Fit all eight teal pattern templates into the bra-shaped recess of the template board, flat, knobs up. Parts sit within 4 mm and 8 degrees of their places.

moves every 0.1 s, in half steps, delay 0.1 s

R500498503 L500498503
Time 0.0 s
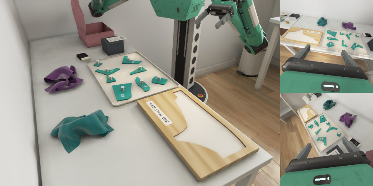C534 R457552551505564423400507499110e416580650 L567565472426549454451508587110e659610527

B502504500
B506514500
B511527500
B515539500
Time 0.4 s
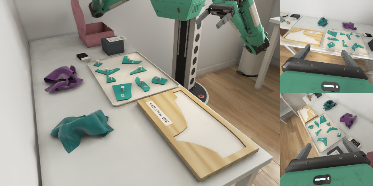C534 R459552546505563423400507499110e419580644 L569564468426549454451508587110e662610521

B519548500
B521553500
B522554500
B521552500
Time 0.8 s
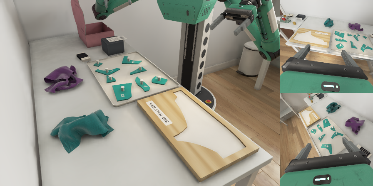C534 R472552520505564423400507499110e430580622 L582565442426549454451507587110e673610500

B519546500
B515537500
R499498507 B510526500
B505513500
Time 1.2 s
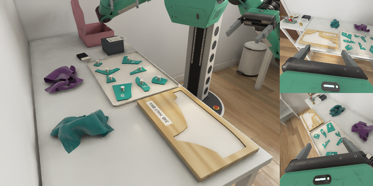C534 R479552506505564423400507500110e438579606 L589565427426549454451507587110e681610483

hold
hold
hold
hold
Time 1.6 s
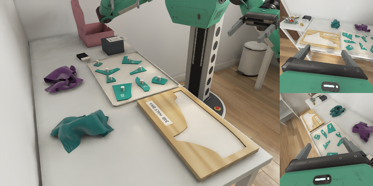C534 R479552507505564423400507500110e438579606 L589565428426549454451508587110e681610483

hold
hold
hold
R492488509500502500500 L468502509503504497460
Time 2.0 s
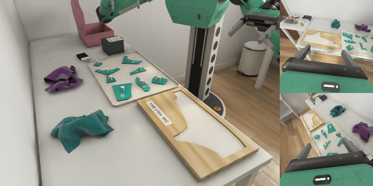C534 R479552506505564423400507499110e438580605 L589565428426549454451507587110e681610483

R485478514500504500500 L434506515505506494460
R482474518500504500500 L412508519505508491460
R479470521500504500500 L400510524505510491460
R476466524500506500500 L399512529506510490461e456444404
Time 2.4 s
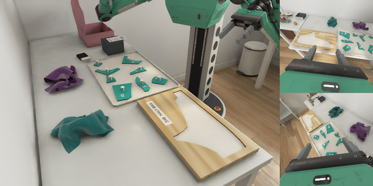C534 R475547510502564423400507503110e436576607 L571567431427555460456507590049e678600466

R473462525500506500500 L399512532506510490500e432458407
R473462525500506500500 L398512533506512490500e405480418
R473462525500506500500 L399512534505512488500e382500432
R475466523500506500500 L398512539505510488500e367512449
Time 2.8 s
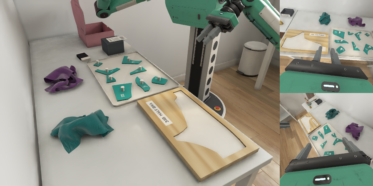C534 R469538515498564423401507508110e434570610 L545571438430564469465506593030e659595448

R478468523500506500500 L399512540506510490500
R482470521500506500500 L401512541506512490500
R487476515 L402514543505512488500
R492486509499502502500 L404514544503510490500
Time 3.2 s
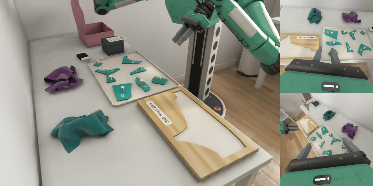C534 R465533519496564423401507511110e433566613 L526574446433571477472505596030e630597442

L406514545503510490500
L409514548505510488500e387502508
L410516549505510488500e392500515
L409518551503510490500e399494519
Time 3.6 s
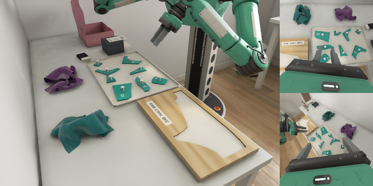C534 R464532519495564423401507512110e433566613 L504578456439577484480504598030e605596443

L410518552503510490500e404490523
L413518555503510490500e406488527
L415518556502510489500e410486531
L415520556502510489500
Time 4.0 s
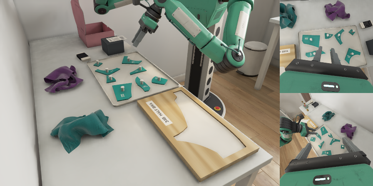C534 R464532519495564423401507512110e433566613 L484583467445583491487503599030e584594449

L416522557503510490500
L418522561503510490500
L421522561502510489500
L421526561501510490500e424482551
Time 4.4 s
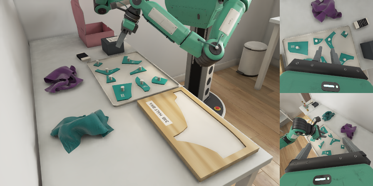C534 R464532519495564423401507512110e433566613 L465589481453588496495502600030e566588457

L422528562502510491500e429484558
L425532565503508490500e432480560
L427534564501508490500e435472557
L430542563501508490500e440460548
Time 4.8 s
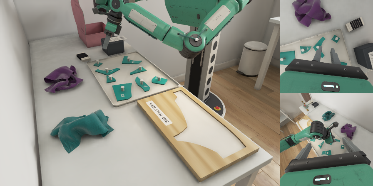C534 R464533519495564423401507512110e433566613 L445598497462592500503501600030e550583470

L435548560502508491500e447462549
L450552549502506494500e460482553
L466554537501506496500e473490540
L482552521e487492518
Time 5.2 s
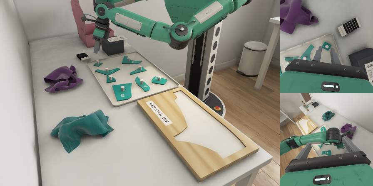C534 R464532519495564423401507512110e433566613 L435608506467594502508500600030e541577480

L493542505e498502506
L501522498
L503506500
hold
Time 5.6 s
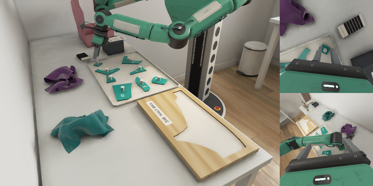C534 R464532519495564423401507512110e433566613 L434614506467594503508500600030e541578481

hold
hold
hold
R506496500 L506496500
hold
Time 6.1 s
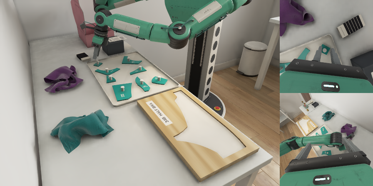C534 R464532519495564423401507512110e433566613 L434614506467594503508500600030e541578481

R506496500 L506496500
hold
hold
L507502495
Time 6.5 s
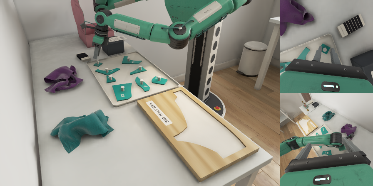C534 R464532519495564423401507512110e433566613 L434614506467594503508500600030e541578480

L509506492
L508510494
L504512498
L502516501
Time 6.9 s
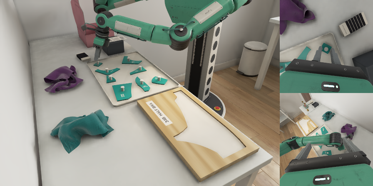C534 R465532519495564423401507512110e433566613 L435617505467594503508500600030e542580479

L502520501500500500497
L503518500
L503514500500500500497
L503508500500500500497
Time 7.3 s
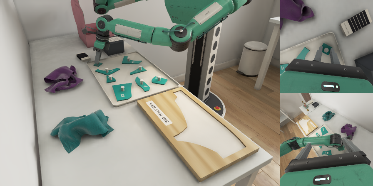C534 R464532519495564423401507512110e433566613 L435621505467594503508500600026e543581480

L503504500500500500496
hold
hold
L503498500500500500497
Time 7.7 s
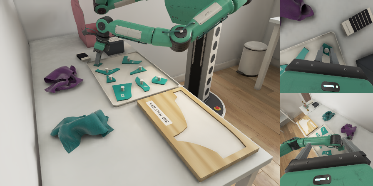C534 R464532519495564423401507512110e433566613 L435622505467594503508500600022e543582480

hold
L503496503499500502497
hold
L503498500500500500497
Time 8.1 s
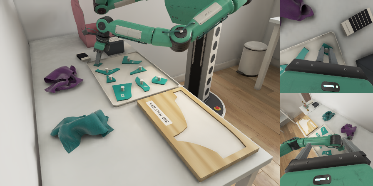C534 R464532519495564423401507512110e433566613 L435622505467594502508501600016e543582480

hold
L503498500500500500497
L503490500
L503480500
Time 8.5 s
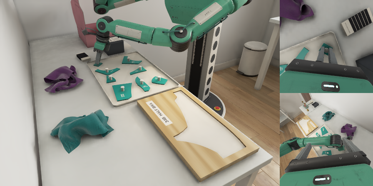C534 R464532519495564423401507512110e433566613 L435621505467594502508500600015e543581480

L503464500
L503458500
L503470500
hold
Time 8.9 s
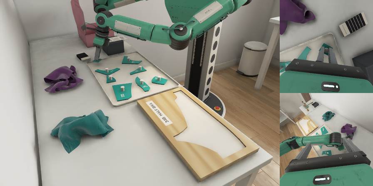C534 R465532519495564423401507512110e433566613 L435614505467594502508500600015e542578479

hold
L502498501
L503492500
L512470492500502500500
L525448480500504500500
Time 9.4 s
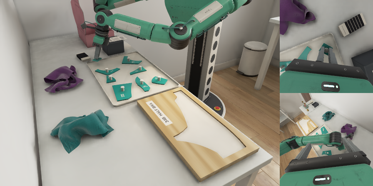C534 R464532519495564423401507512110e433566613 L437610504467594503509500600015e542577478

L548450460500508500500
L567464441500512500500e549512437
L577482432500516500500e562522434
L579494430500516500500
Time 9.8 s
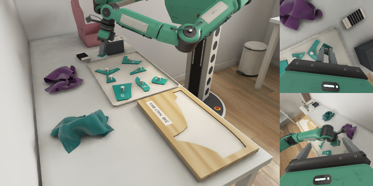C534 R465532519495564423401507512110e433566613 L451604491467594505518501598015e552579465

L580498432500516500500
L580500432501516498500
L579500430501516498500
L579500430500516500500e575514453
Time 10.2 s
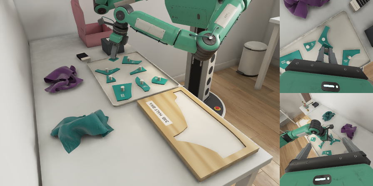C534 R464532519495564423401507512110e433566613 L468604476468594510530500595015e569582451

L579500433500514500500
L579500433501514498500
L580498432501516498500
L580498432500516500500
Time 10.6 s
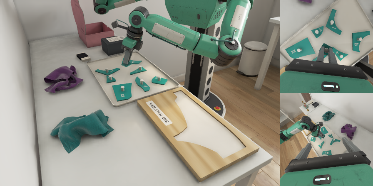C534 R464532519495564423401507512110e433566613 L483604463469594513540500592015e586583442

L577500432500516500500
L577498432500516500500
L577498432500514500500e571498479
L579498433500514500500
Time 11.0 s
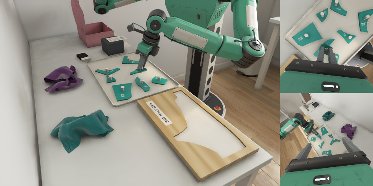C534 R465532519495564423401507512110e433566613 L502604446471594517551500586015e604583435

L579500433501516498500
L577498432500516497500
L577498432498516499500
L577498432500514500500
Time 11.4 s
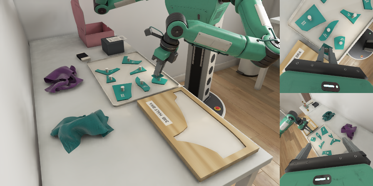C534 R465532519495564423401507512110e433566613 L517604433473594520560500580015e620580432

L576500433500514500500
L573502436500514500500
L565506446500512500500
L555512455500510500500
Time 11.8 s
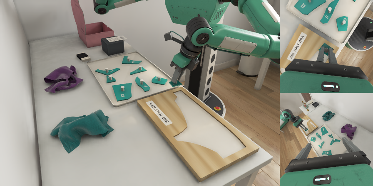C534 R465532519495564423401507512110e433566613 L535605418475594523569500573012e634576431

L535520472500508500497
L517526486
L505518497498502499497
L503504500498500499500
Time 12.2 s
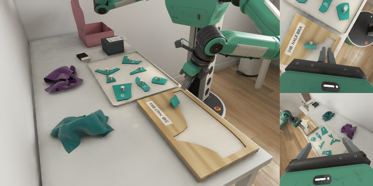C534 R465532519495564423401507512110e433566613 L538609414476594523571500570001e637577432

hold
L502498501500500500531
L497498500495500496500
L493496499489498491500
